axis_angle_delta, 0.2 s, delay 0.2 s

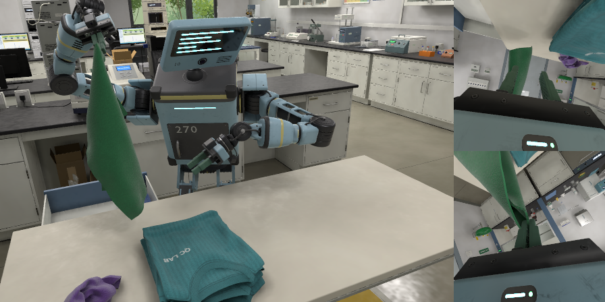R 496 -221 1411, 74 36 -57, -23 93 29, 3. L 455 24 1003, 36 -78 -50, 90 43 -1, 44. Base. Camera 1576 210 1516, -93 -6 -37, -5 100 -3

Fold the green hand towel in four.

right position: 0.0 0.0 0.0; rotation: -0.47 -0.70 0.54 0.2; gripper: 0.2
left position: 0.0 0.0 0.0
base: 0.0 0.0 0.0
